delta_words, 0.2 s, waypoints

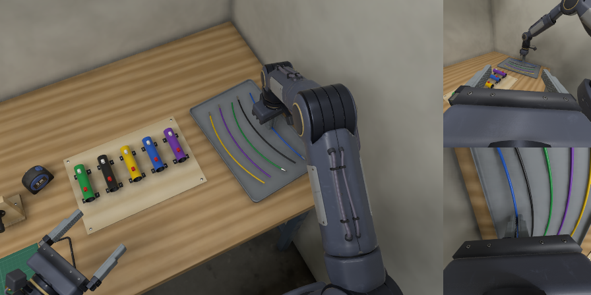R 145 952 614, 3 100 2, -85 3 -53, 4. L -245 733 217, 59 7 81, 81 -2 -59, 110. Camera 989, 0 87 49, 100 0 0

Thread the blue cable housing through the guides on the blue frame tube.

R left 4 up 48 near 3 tipaway 4 ccw 2 tipright 5 close 4 L right 0 tipaway 0
